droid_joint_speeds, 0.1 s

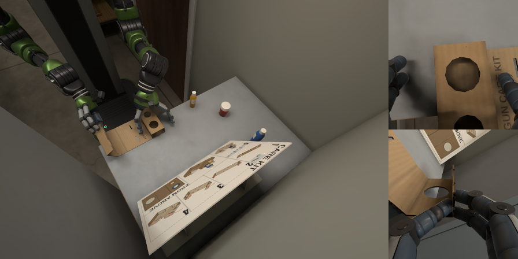R joints -18 -17 116 -6 -48 37, 560 -133 58, 99 -10 -4, 0 -39 92, 0, tips 0 -7 144, 12 8 147, -12 4 145. L joints -10 13 97 37 -81 80, 641 67 23, 55 -4 -83, -18 -98 -8, 115, tips 0 67 145, 12 -66 147, -12 -66 147. Torso joints 545. Base. Camera 1004 -68 687, -35 34 -88, 57 81 9

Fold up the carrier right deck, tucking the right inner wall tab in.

[-0.42, 0.15, -0.13, -1.01, -0.49, 0.10, 1.00, 0.000, 0.000, 0.000, 0.000, 0.000, 0.000, 0.000, 0.000, 0.000, 0.00, 0.00, 0.00, 0.00, 0.00, 0.00, 0.09, 0.000, 0.000, 0.000, 0.000, 0.000, 0.000, 0.000, 0.000, 0.000, 0.000, 0.000, 0.000, 0.00]
